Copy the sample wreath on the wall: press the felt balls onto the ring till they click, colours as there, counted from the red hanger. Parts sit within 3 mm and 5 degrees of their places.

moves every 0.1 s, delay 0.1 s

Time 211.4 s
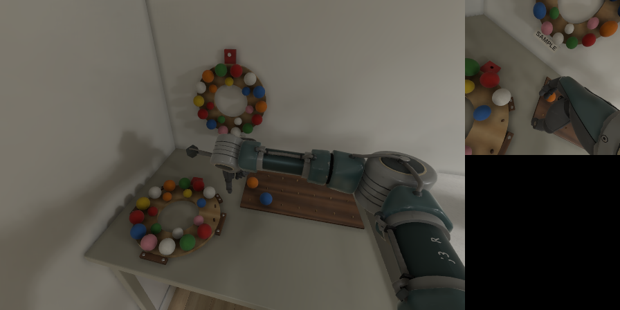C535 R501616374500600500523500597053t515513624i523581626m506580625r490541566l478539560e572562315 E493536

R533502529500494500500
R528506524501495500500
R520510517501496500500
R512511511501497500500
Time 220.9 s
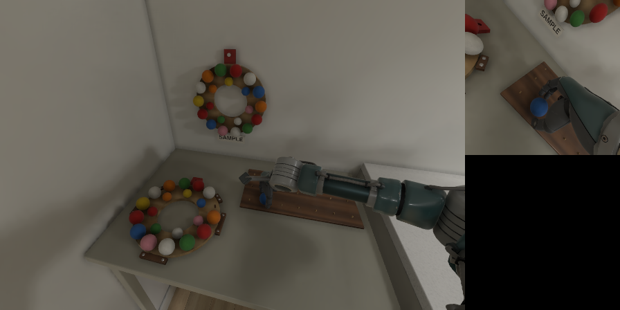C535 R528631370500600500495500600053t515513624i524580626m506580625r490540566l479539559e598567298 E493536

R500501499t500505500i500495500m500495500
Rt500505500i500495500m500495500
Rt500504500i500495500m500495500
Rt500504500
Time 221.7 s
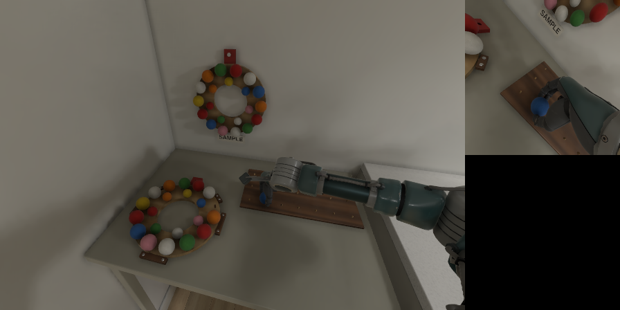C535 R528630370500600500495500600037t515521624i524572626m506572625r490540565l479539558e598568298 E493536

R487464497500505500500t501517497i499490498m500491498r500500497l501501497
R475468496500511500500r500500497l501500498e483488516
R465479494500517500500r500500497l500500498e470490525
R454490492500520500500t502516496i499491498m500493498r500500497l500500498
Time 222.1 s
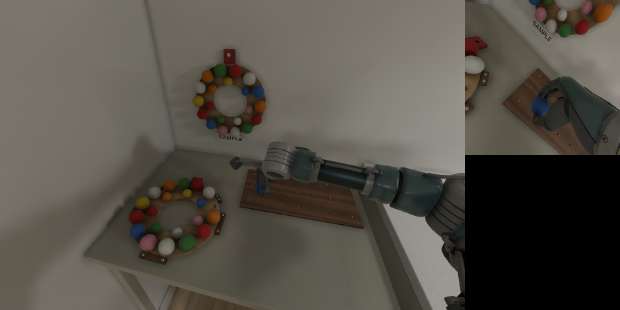C535 R521618369500600500506500600036t515521624i524571625m506571625r490540561l479539555e595564301 E493536

R448495491499521500500t501514497i499493499l500501498
R444498491499521500500t501512498i499494499m500495499r500501498l500501498
R444500491500521499500t501511498
R450502492500520499500r500501498l500501499e439503521
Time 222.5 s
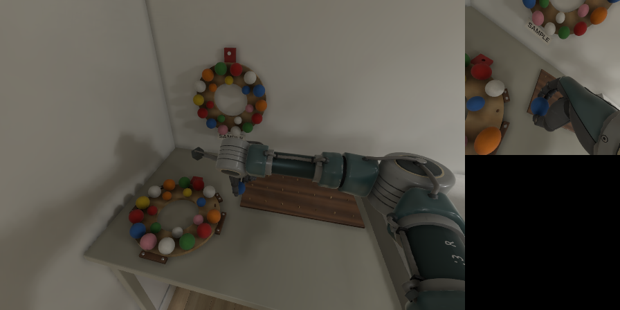C535 R501615365500600500535500594036t515521624i524572626m506572625r490541558l479540552e575562313 E493536

R458503493500520500500t501510498i499494499m500495499
R470507494500517500500r499501499l500501499
R479510495500513500500i499495499r499502499
R490507498
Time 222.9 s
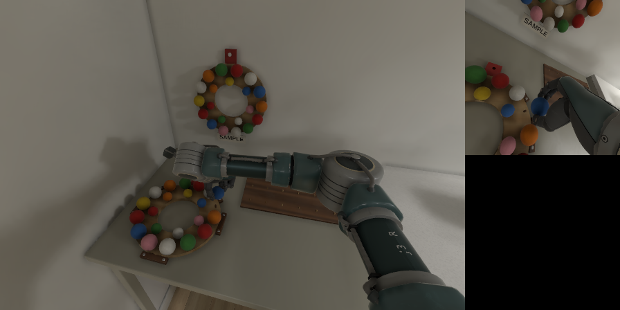C535 R486619363500600500557500582036t515520624i524572626m506571625r490542556l478541551e554565320 E493536

R496502499501502500500
Rt501512498i499494499
R500499498500500500500i499493499
hold
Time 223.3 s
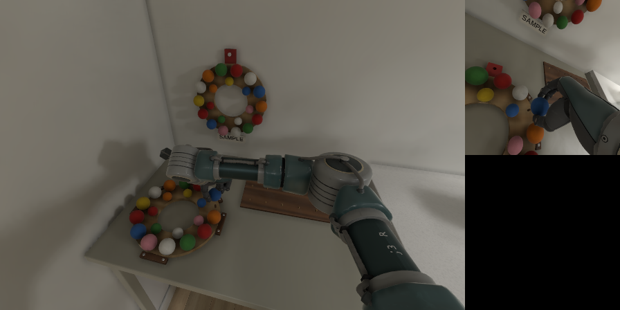C535 R485620363500600500561500580036t515521624i524572626m506572625r490543556l478542551e550567320 E493536

hold
R499509500
R498517501t501510499i499494499
R498520501i499495499m500496499
R498515500t501509499
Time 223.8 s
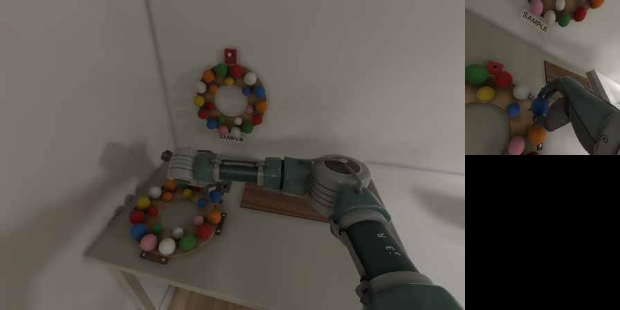C535 R485623363500600500561500580036t515520624i524572626m506571625r490543556l478542551e550569320 E493536

R499513499t501508499i499496499m500497499
R500513498t501510498i499494499m500496499r500500501l500500501
R500512499t502523494i499488497m500490497r500499502l501499502
R499512499t503536487i498481495m500483494e497503500
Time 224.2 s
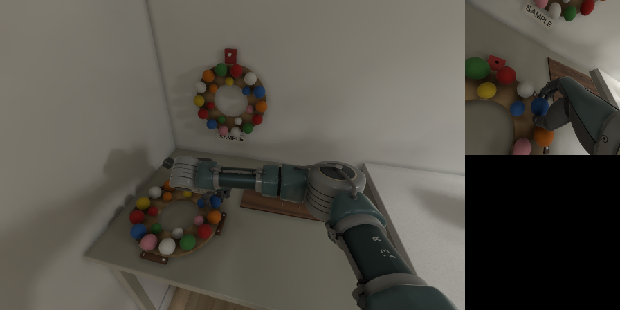C535 R484629363500600500561500580037t515520625i524572626m506571625r490543556l478542551e549572320 E493536

R499511499t504541483i497478493m500480492
R499513499r500501499l500501499
Rt505539485r500501498
Rt504538485i498480494m499482493
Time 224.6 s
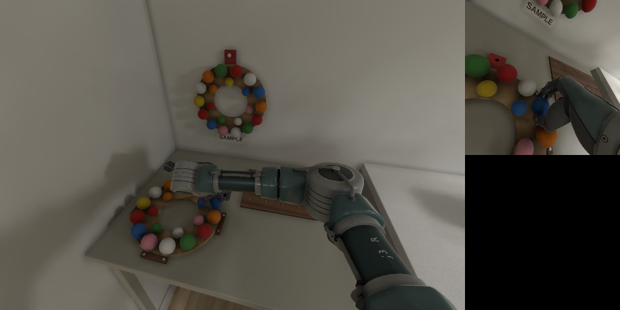C535 R484631364500600501561500579034t515522624i524571625m506571625r490542558l479541552e549573321 E493536

R499506499t504537486i498481495m500483494
R499501499t504535488i498483496m500484495
R500497499t504533489i498484496m500485495
R499495499t504531490i498485496m500486495
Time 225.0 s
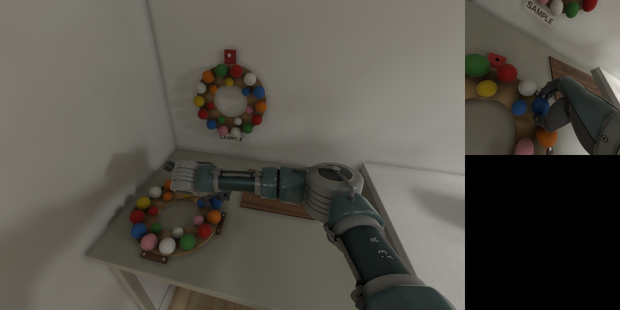C535 R484631364500600500561500579034t514522624i524571625m506571625r490543556l478542551e549572320 E493536

Rt503528492i498486497m500487496
R499495498t503525493i498488497m500488496
Rt502523494m500489496
Rt502521494i498489497m500490496
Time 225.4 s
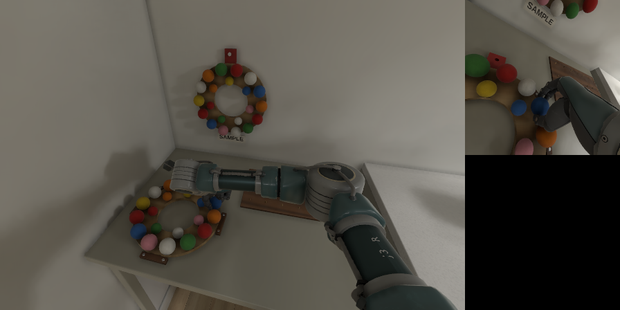C535 R484630363500600500561500580035t515521624i524571626m506571625r490543556l478542551e549572319 E493536

Rt502522494
Rt502525493i498488497m500489496
Rt503529491i498485496m500487495
R499499499t502520495i499490498m500491497
R499501499t500503500i500498500m500498500
R499502499t500499500i500501500m500501500
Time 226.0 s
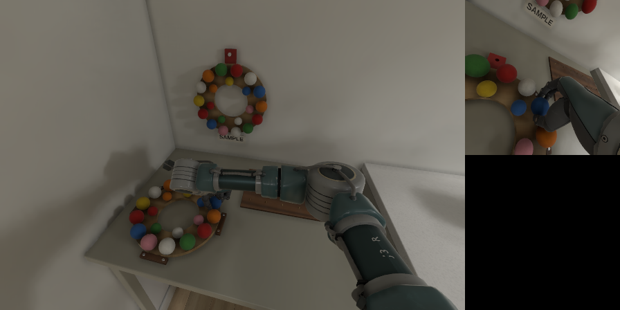C535 R484630363500600500561500580035t515521624i524571625m506571625r490543556l478542551e549572320 E493536

R499501498t500499500i500502500m500502500
R499500498t500499500i500502500
Rt500498500i500502500m500502500
R500497499t500493500i499507500m500507500r500499502l500499501
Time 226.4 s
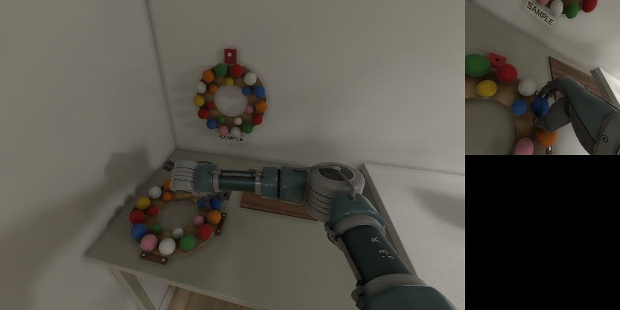C535 R484631363500600500561500580040t515519624i524574626m506574625r490543556l478542551e549572320 E493536

R500490499t500494500m501508500r500497503l501497503
R501479499m501505500r500498506l501498505
R504464500i500501500r500499504l500499503e505479502
R511452502500498500500t501497500i500503500m500503500r500500503l500500502
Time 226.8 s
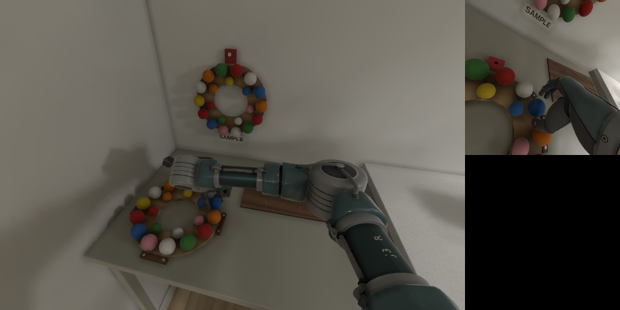C535 R485625363500600500561500580053t514513624i523580626m506581625r490540561l479539555e550571320 E493536

R520447504500496500500t501492500i500509500m500508500r500500502l500500502
R528454506500494500500t500487500i500514500m500513500r500500502
R536471509500494500500t500484500i500515500m500516500r500500502l501500502
R541488510500493499500t500483499i500512500m500517500r500500502
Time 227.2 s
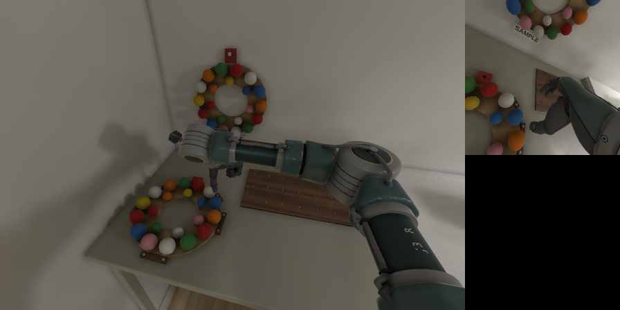C535 R494606366500600500556500583075t515502625i524592626m507592625r490540564l478539557e558560319 E493536

R543497511500493499500i500508499r500500502l500500502e540497487
R541499510500493500500t500494499i500506499e537498486
R536500508500494500500l500500501e534498485
R529501506500494500500
